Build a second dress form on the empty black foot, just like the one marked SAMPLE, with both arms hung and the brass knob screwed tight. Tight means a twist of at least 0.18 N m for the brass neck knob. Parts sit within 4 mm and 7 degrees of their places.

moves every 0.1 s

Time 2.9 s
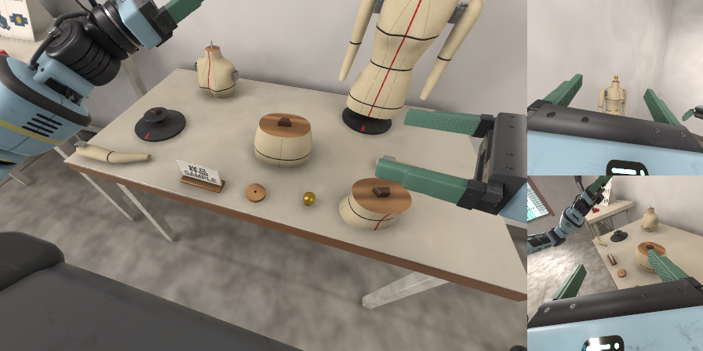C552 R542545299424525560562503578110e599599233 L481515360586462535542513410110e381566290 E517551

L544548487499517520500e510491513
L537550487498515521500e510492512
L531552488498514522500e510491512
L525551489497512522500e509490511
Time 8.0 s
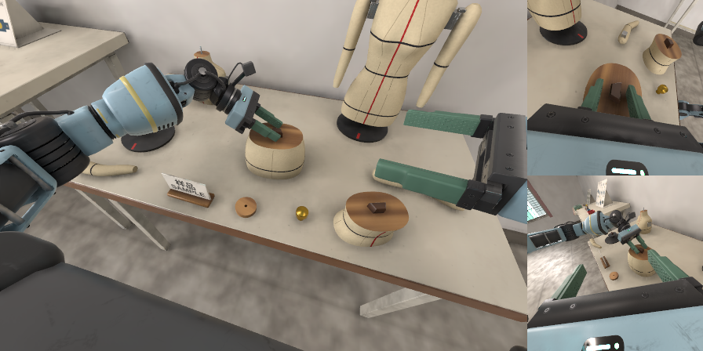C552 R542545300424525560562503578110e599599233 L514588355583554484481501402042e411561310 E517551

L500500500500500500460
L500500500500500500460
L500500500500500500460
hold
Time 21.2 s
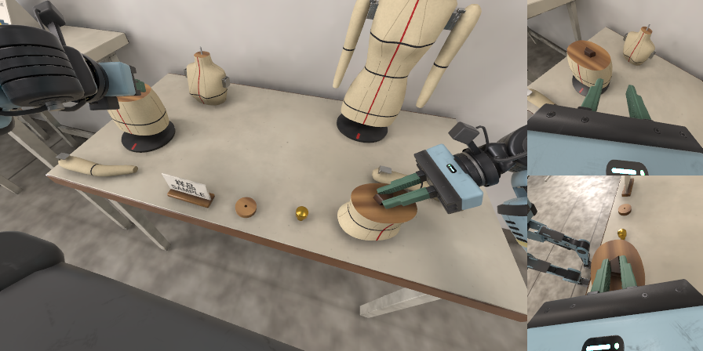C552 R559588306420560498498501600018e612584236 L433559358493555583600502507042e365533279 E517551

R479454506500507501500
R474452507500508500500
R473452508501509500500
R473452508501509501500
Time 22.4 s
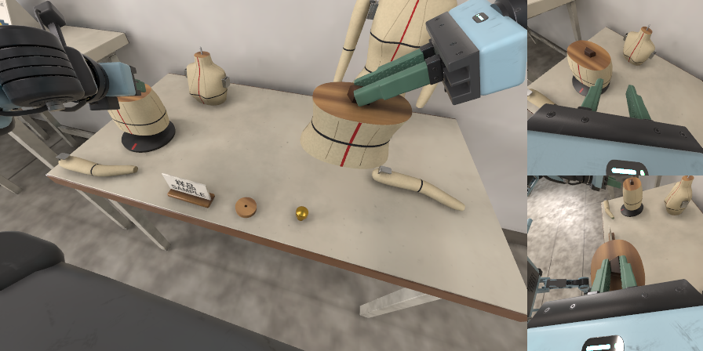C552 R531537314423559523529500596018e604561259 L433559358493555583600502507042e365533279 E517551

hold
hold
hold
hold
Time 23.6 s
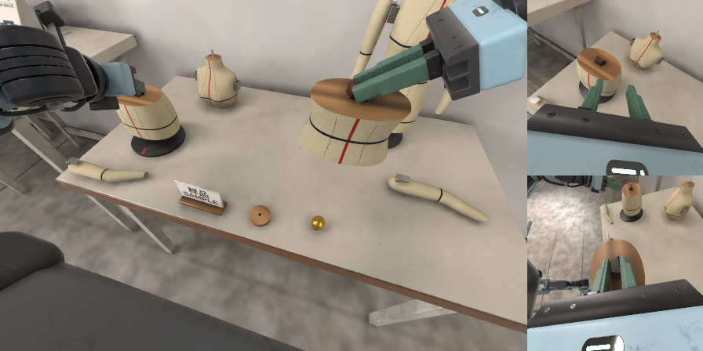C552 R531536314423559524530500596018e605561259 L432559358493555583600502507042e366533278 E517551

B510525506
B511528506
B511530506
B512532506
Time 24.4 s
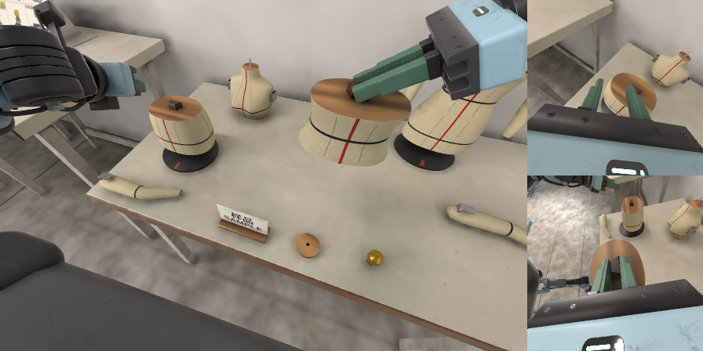C552 R531536314423559524530500596018e606561258 L432559358493555583600502507042e367533278 E517551

B515539508
B515539509
B515540509
B516540509
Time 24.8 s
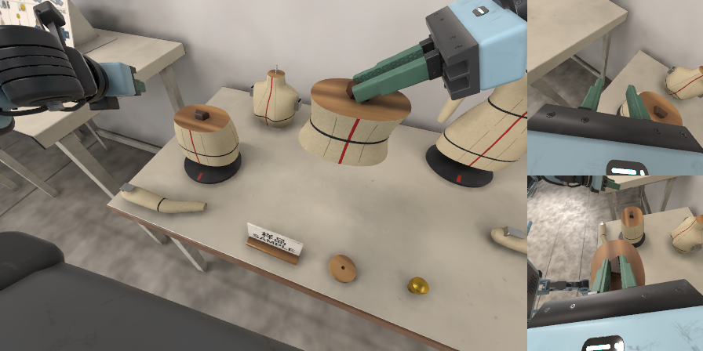C552 R531536314423559524530500596018e604561260 L432559358493555583600502507042e365533279 E517551

B516540508
B515540508
B515539508
B515538509
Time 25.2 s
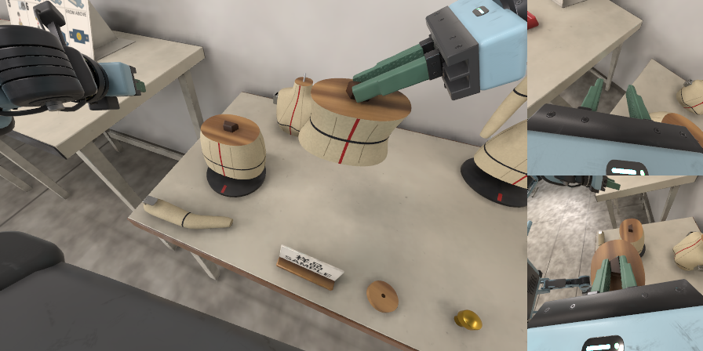C552 R531536314423559524530500596018e606561258 L433559358493555583600502507042e367533278 E517551

B514537508
B513535507
B513533507
B513532507
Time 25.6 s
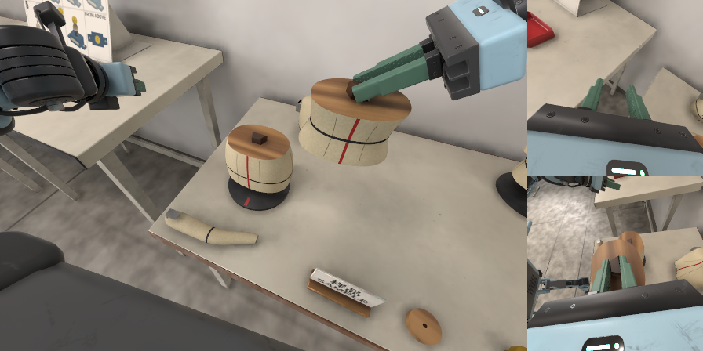C552 R531536314423559524530500596018e604561260 L433559358493555583600502507042e366533279 E517551

B512530507
B510527506
B509525505
B509523505
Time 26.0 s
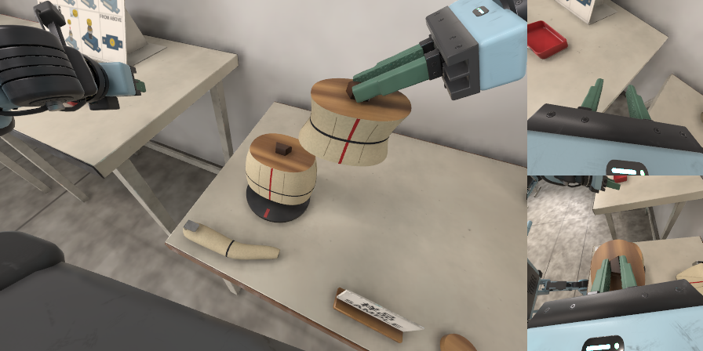C552 R531536314423559524530500596018e605561259 L433559358493555583600502507042e367533278 E517551

B508520504
B507516504
B505513503
B504511502
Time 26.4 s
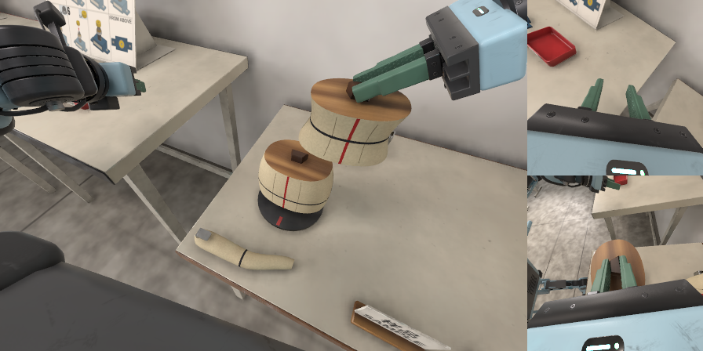C552 R531536314423559524530500596018e604561259 L433559358493555583600502507042e366533279 E517551

B503508501
B502504501
hold
hold
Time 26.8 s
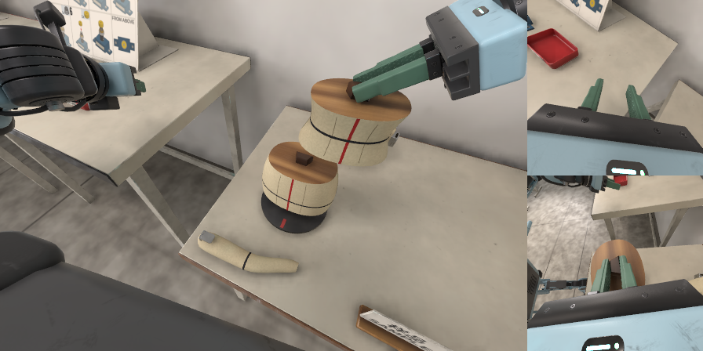C552 R531536314423559524530500595018e604561259 L433559358493555583600502507042e365533279 E517551

hold
hold
R494505504500502500500
R488511509500505500500
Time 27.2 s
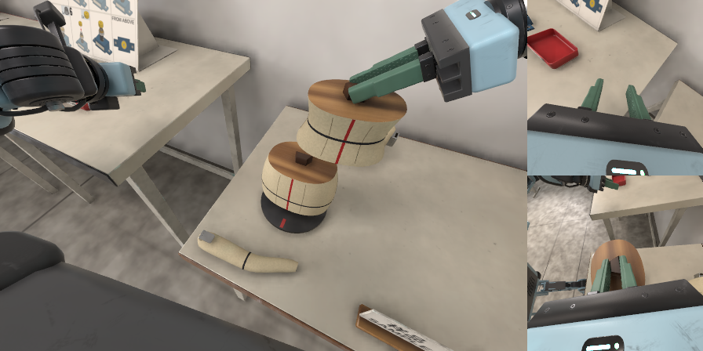C552 R530538316424559526532500595018e604561260 L433559358493555583600502507042e365533279 E517551

R481517513500507500500
R477520515500509500500
R478521515500508500500
R483519512500507500500
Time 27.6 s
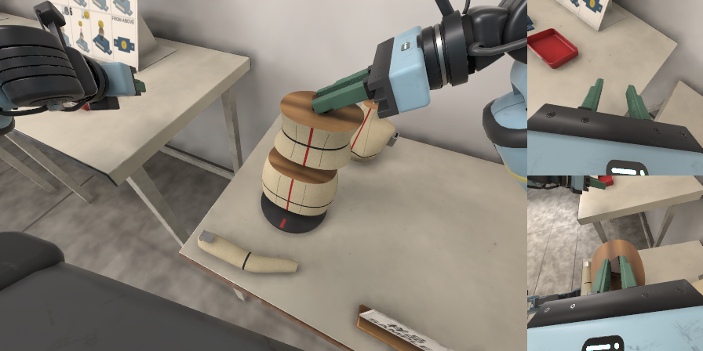C552 R522545321427560533541500591018e600565261 L433559358493555583600502507042e365533279 E517551

R490516508
R495512503
R498507501
hold
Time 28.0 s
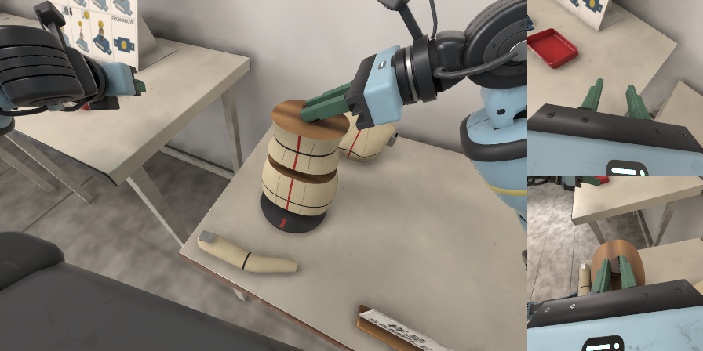C552 R519551324428560536545500590018e598568261 L433559358493555583600502507042e365533279 E517551

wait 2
R501500499
R501502498499501500500
R501503498
R501503499
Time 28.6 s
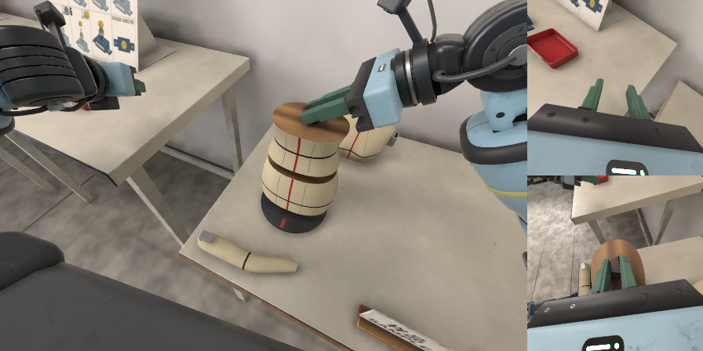C552 R519552323429560536545500589018e598569260 L433559358493555583600502507042e365533279 E517551

R501503500
R500503500
R500502500
R500502500
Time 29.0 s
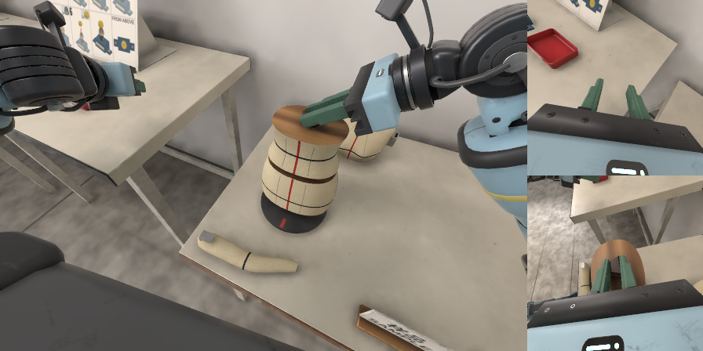C552 R519553323429560536545501589018e598570260 L433559358493555583600502507042e365533279 E517551

R501503500
R500504500
R500505500
R500506500
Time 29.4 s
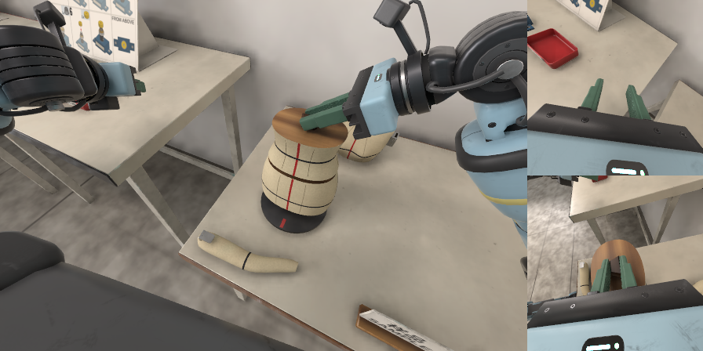C552 R519555323429560536545500589018e599571259 L433559358493555583600502507042e365533279 E517551

R500506499
R500505499
R500503500
hold
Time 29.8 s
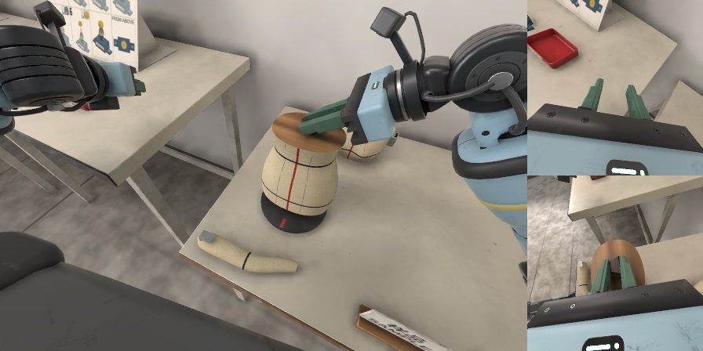C552 R519557323429560536545500589018e599572258 L433559358493555583600502507042e365533279 E517551

R500501500
hold
R500501500499500500524
hold
hold
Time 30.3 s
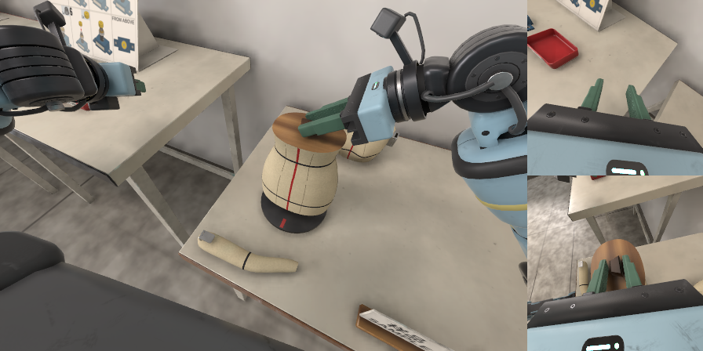C552 R519557323428560536545501589034e599572258 L433559358493555583600502507042e365533279 E517551

hold
hold
R502496499
R505490497
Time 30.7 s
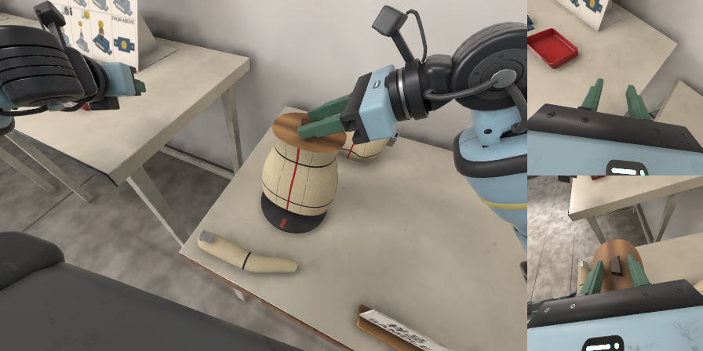C552 R520556323429560536545501589042e599572258 L433559358493555583600502507042e365533279 E517551

R512483497
R519479498501501500534
R529486509501504501500
R538497523501508501500
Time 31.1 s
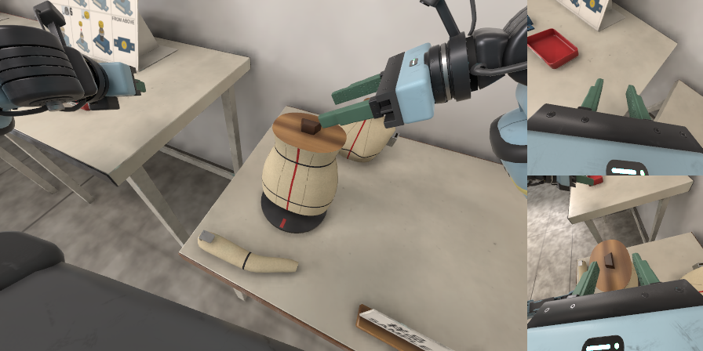C552 R530550325430559539549500587067e603568258 L433559358493555583600502507042e365533279 E517551

R543506534500511501500
R542511538501512502500
R541512539501512502500
R542513539501512501500
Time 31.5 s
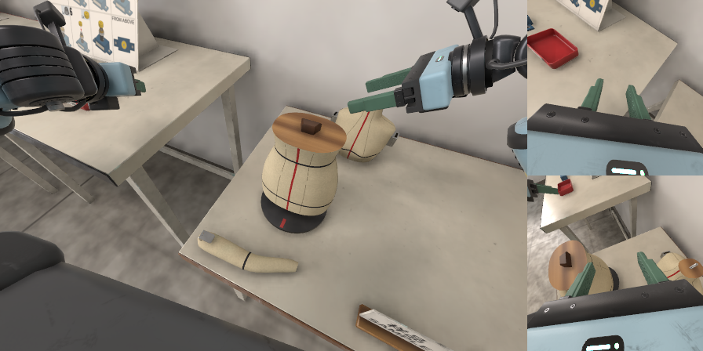C552 R546554338435558550561501579076e607568255 L433559358493555583600502507042e365533279 E517551

R541512539501511501500
R541513539502512501500
R541512538502512501500
R541512538501512501500
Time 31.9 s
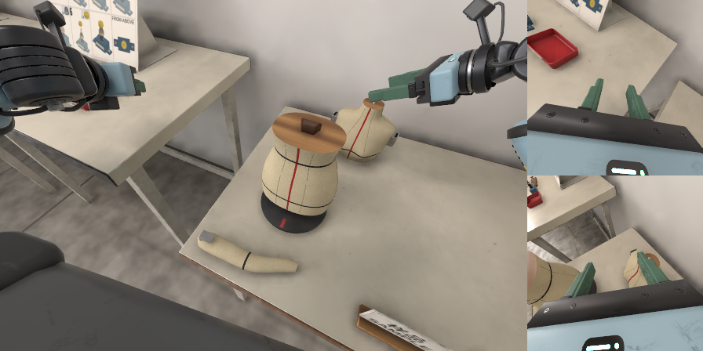C552 R564559354443556561574501568076e607567255 L433559358493555583600502507042e365533279 E517551

R536512535501511501500
R527513529501508501500
R514512522501505500500
R502511514
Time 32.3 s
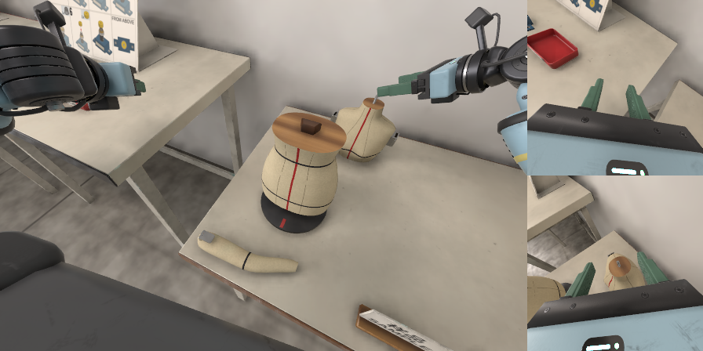C552 R575565368450554568581501558076e604565259 L433559358493555583600502507042e365533279 E517551

R496508507
R497504503
hold
R500500500500501500500
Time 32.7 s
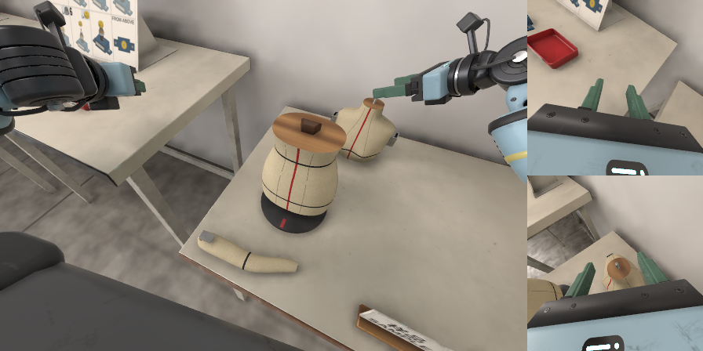C552 R575567369451554568581501558076e602565260 L433559358493555583600502507042e365533279 E517551

hold
hold
R499506501e496506500
R498513503
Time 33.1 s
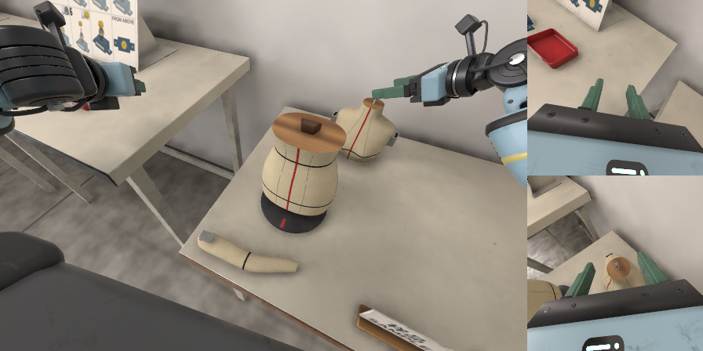C552 R574569369451554568582501558076e602566260 L433559358493555583600502507042e365533279 E517551

R496521505
R496524506
R495525506
R495520505501500500500
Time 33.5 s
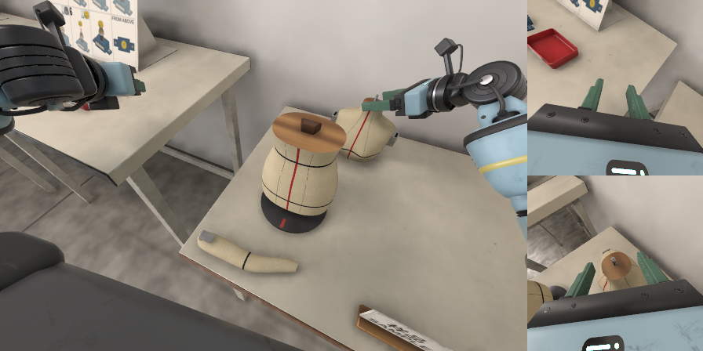C552 R573578371451554568582501558076e599569260 L433559358493555583600502507042e365533279 E517551

R497514504
R498510503
hold
hold
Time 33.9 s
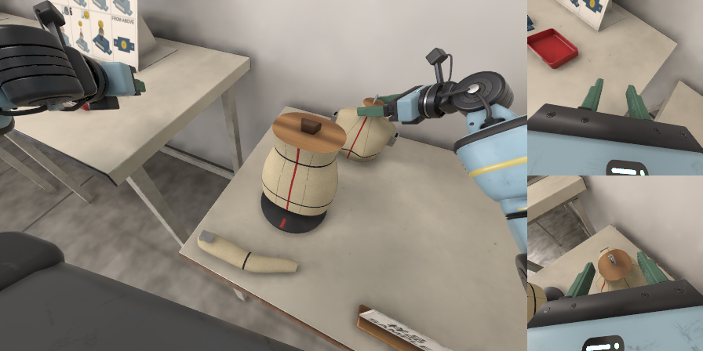C552 R572582372451554569582501558076e597571260 L433559358493555583600502507042e365533279 E517551

hold
R500500500500500499460
R500500500500500499460
R500500500500500500460
R500500500500500500460
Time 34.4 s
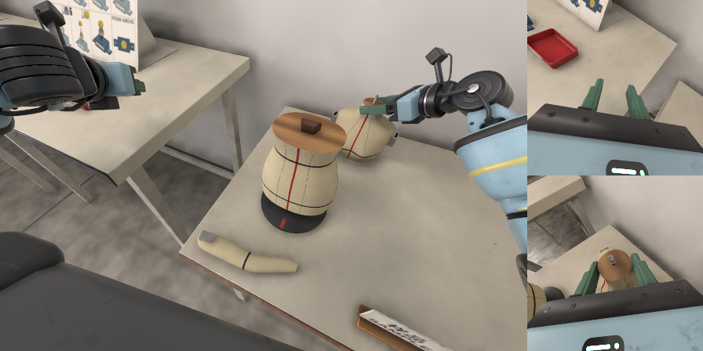C552 R572582373452554569582500558056e597571260 L433559358493555583600502507042e365533279 E517551

R500500500500500500490
R500500500500500500490
R500500500500500500490
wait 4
R501495498
R501489496
R500480493
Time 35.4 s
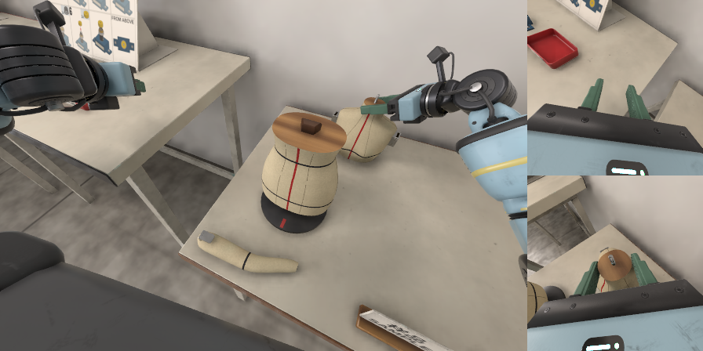C552 R572580372452555568582500558056e598570260 L433559358493555583600502507042e365533279 E517551

R496475489
R487474482500499500500
R477475477501498501500
R475480477501497501500
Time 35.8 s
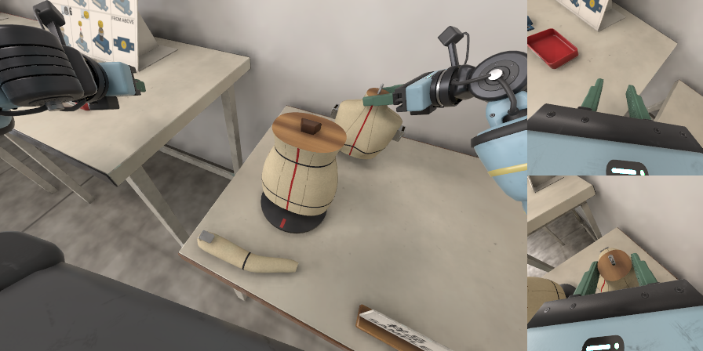C552 R567570365451554568581500558056e602570257 L433559358493555583600502507042e365533279 E517551

R479485481
R485489486
R490492491500499500500
R495495495
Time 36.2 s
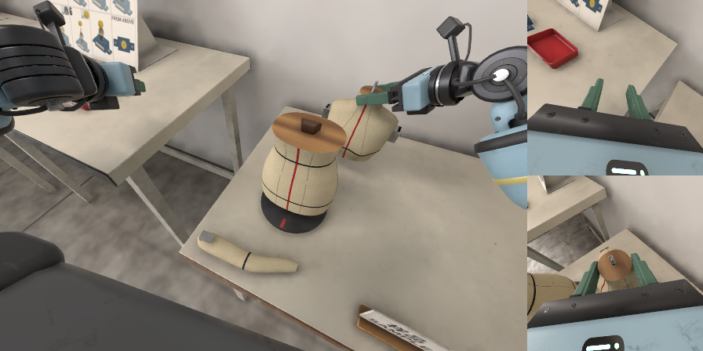C552 R560566359450554567580500560056e604571255 L433559358493555583600502507042e365533279 E517551

hold
hold
hold
R500496500 L500497500
R499490499501500501500e501491499 L500491499e500501500
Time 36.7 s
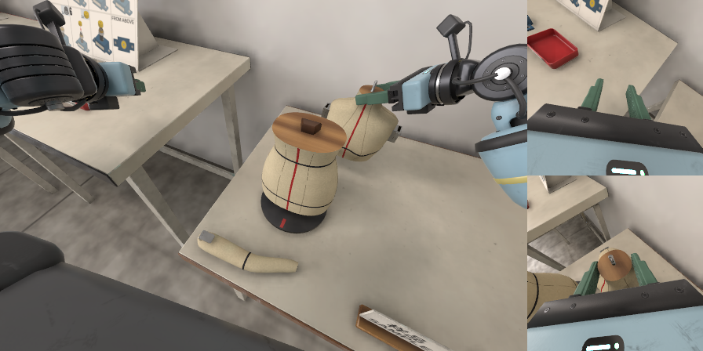C552 R559565358449554567580500560056e604571255 L433558358493555583600502507042e365533279 E517551

R499482499e502480498 L499483499e500499500
R500475499501500500500e503472498 L498478499e501494500
R500471500e503469499 L499473500501500501500e502491502
R501472500e502471500 L500473500e502490502
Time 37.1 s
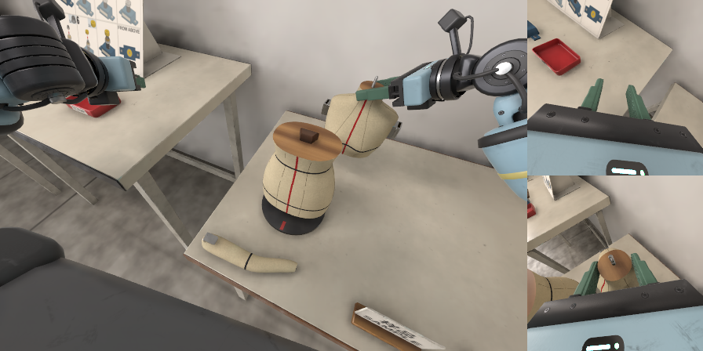C552 R560563360449553567580500560056e605568257 L433557360493555583600501507042e366539281 E517551

R501476499e501475499 L501477500e502490501
R501480499e500477498 L501480500e502489501
R500478500e500475498 L500479500e502487500
R500478500e500474498 L499478500e502487500
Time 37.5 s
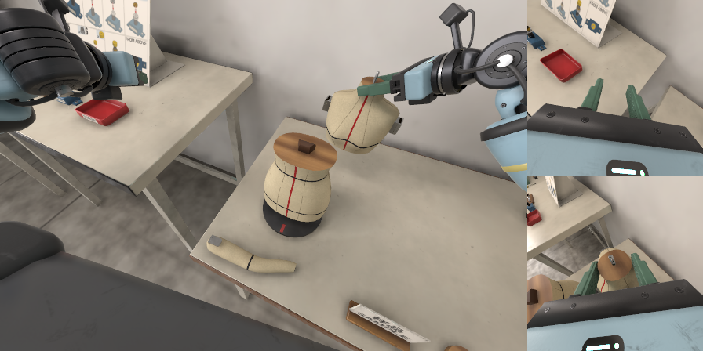C552 R561562362449554567580500560056e606565258 L434556362493555584600502507042e368541284 E517551

R500477499e500474498 L500478500e502488500
R500478499e500473497 L501479500e503489501
R500482500e500474496 L500483500e503491500
R500490500e500480496 L500490500e503495499
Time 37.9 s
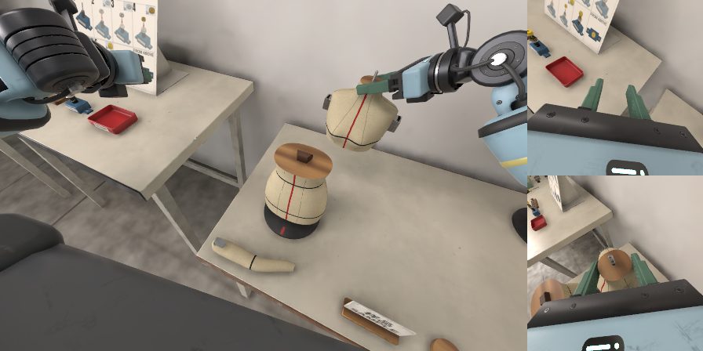C552 R561563365449553567580500560056e607564260 L435557365493555584600501507042e370547287 E517551

R500498500 L500498500499500501500e503503501
R500502499499500500500 Le501505501
hold
hold
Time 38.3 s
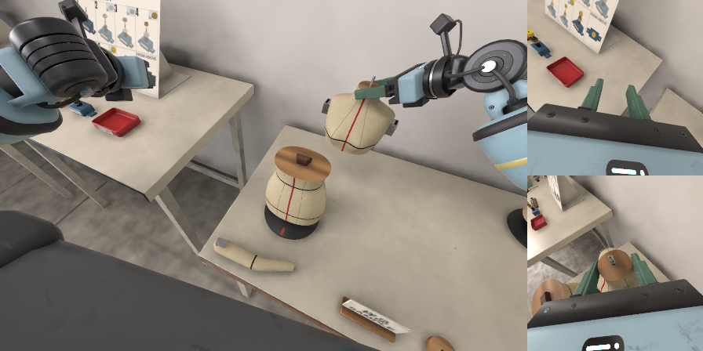C552 R562567366449554567580500560056e607566260 L435560366493556583600502507042e371551288 E517551

hold
R494490494
R487482488501499500500
R480474481501498500500
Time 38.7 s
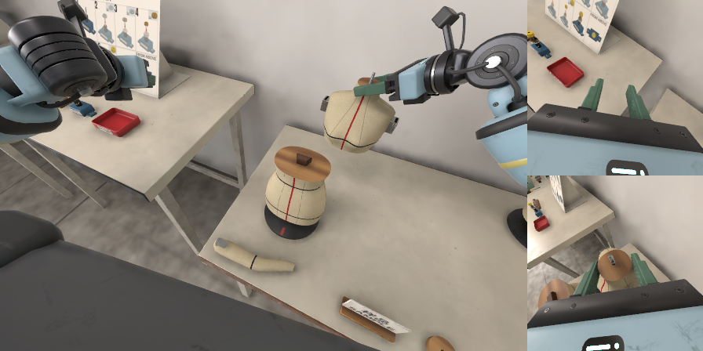C552 R559563364449554567579500561056e608565260 L435560366493555583600502507042e371551288 E517551

R475471476500498500500
R470467472500497501500
R468468470501497500500
R465471468501497500500
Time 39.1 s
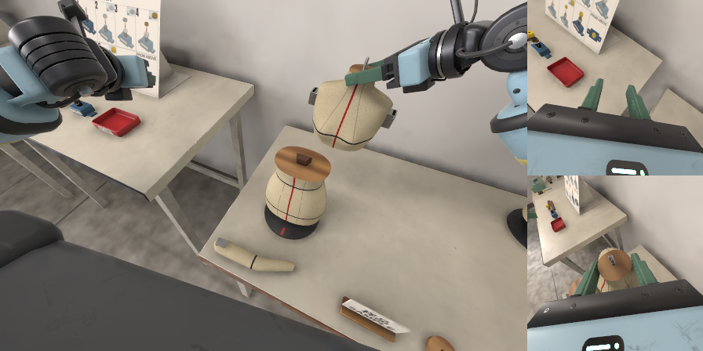C552 R549552355447554565577500563056e609561261 L435560366493555583600502507042e371551288 E517551

R463475465500497500500
R462481464500497501500
R462487465501497500500
R466493469501497500500
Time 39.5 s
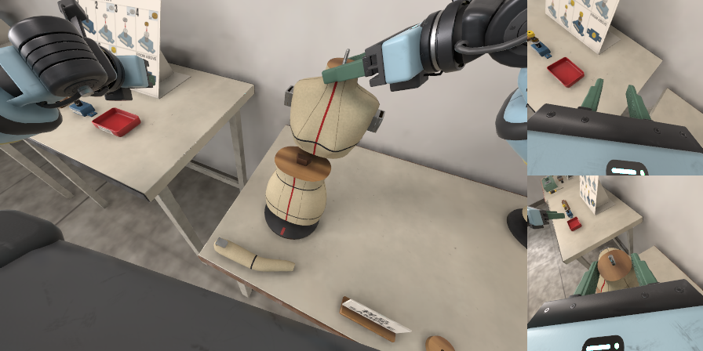C552 R531542339444554563575500566056e608558262 L435560366493555583600502507042e371551288 E517551

R472497475500497500500
R482504485
R491509495
R497507499
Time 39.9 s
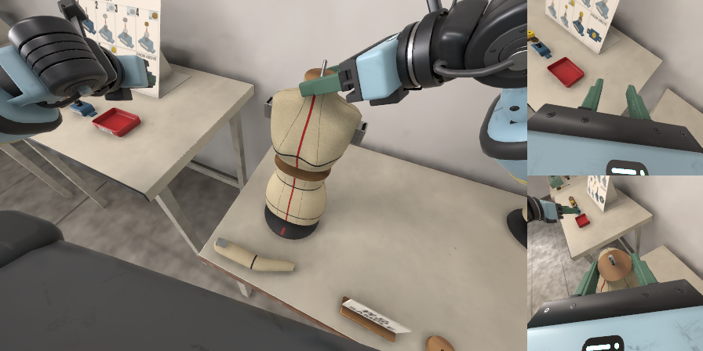C552 R522544332443554562573500568056e606559264 L435560366493555583600502507042e371551288 E517551

hold
hold
R500499500
hold
R500502501
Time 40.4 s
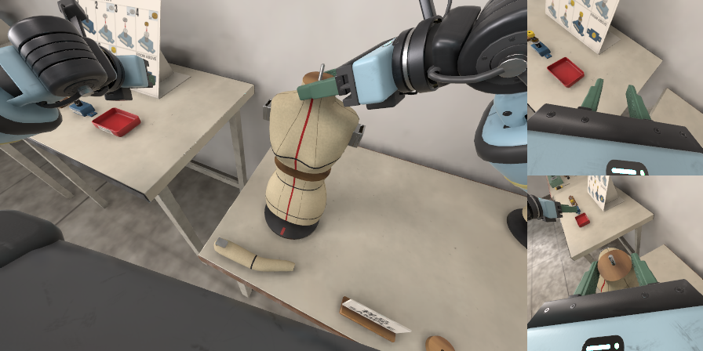C552 R522544332443554562573500568056e606560264 L435560366493555583600502507042e371551288 E517551

R501504501
R501504500
R500503500
R500502500
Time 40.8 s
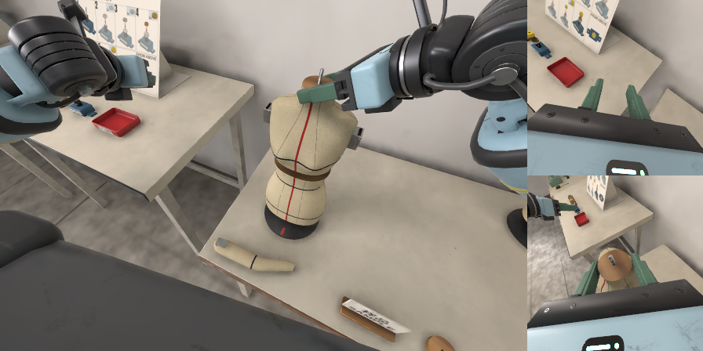C552 R522547332443554562573500568056e606561263 L435560366493555583600502507042e371551288 E517551

R500501500
R500501499
R500502499
R500504500499500500500
